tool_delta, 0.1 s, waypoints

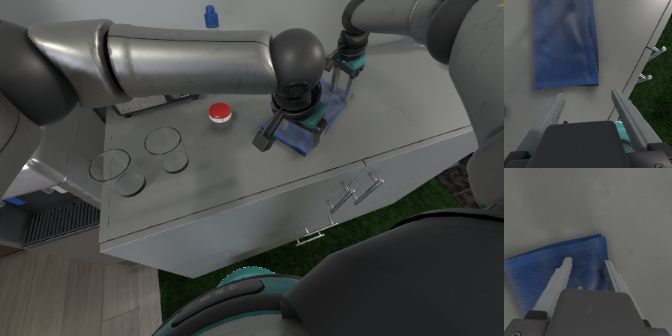R 284 418 549, 20 98 9, 49 -2 -87, 47. L 107 335 303, 26 90 36, 80 1 -60, 70. Camera 1298, 0 84 54, 100 0 0

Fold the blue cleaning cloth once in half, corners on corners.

R502498503501500500507 L479501441502486496500
